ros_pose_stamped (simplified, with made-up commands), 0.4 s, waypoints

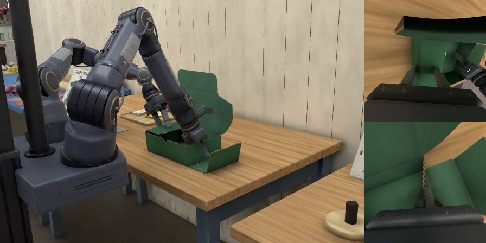R 536 -107 19, 41 -12 -90, -26 -96 1, 3. L 516 111 84, 5 -48 -87, -1 -88 48, 48. Base. Camera -398 -1141 531, 60 75 -27, 77 -63 -4
right_pose: {position: {x: 0.5361, y: -0.1074, z: 0.0192}, orientation: {x: 0.967, y: -0.128, z: 0.217, w: 0.035}}
right_gripper: {position: 0.0032}
left_pose: {position: {x: 0.5160, y: 0.1108, z: 0.0844}, orientation: {x: 0.968, y: 0.000, z: 0.025, w: 0.249}}
left_gripper: {position: 0.0482}
base: {forward: 0.0000, left: 0.0000, turn_left: 0.000}

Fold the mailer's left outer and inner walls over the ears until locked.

right_pose: {position: {x: 0.5366, y: -0.1060, z: 0.0121}, orientation: {x: 0.964, y: -0.127, z: 0.229, w: 0.030}}
right_gripper: {position: 0.0037}
left_pose: {position: {x: 0.5179, y: 0.1098, z: 0.0827}, orientation: {x: 0.973, y: -0.002, z: 0.046, w: 0.226}}
left_gripper: {position: 0.0480}
base: {forward: -0.0001, left: 0.0000, turn_left: 0.000}
